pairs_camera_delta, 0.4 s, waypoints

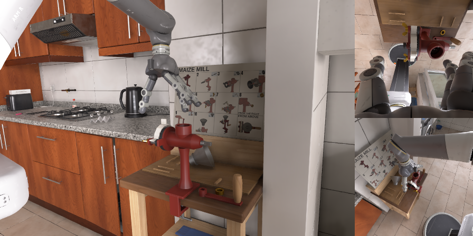R -51 -38 851, 2 100 1, 84 -1 -55, 152, tips 0 -90 177, 30 120 162, 0 90 178, -30 124 157. Base. Camera 389, -4 -98 -18

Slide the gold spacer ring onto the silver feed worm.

position x=+12 y=-2 z=+2 rotation rx=-0.1 ry=-0.1 rz=+0.5 grip=-17 thumb thumb_x=+0 thumb_y=+10 thumb_z=-1 index index_x=+0 index_y=+5 index_z=-5 middle middle_x=+0 middle_y=-12 middle_z=+0 ring ring_x=+0 ring_y=+0 ring_z=+0 | base forward=+0 left=+0 turn_left=+0.0
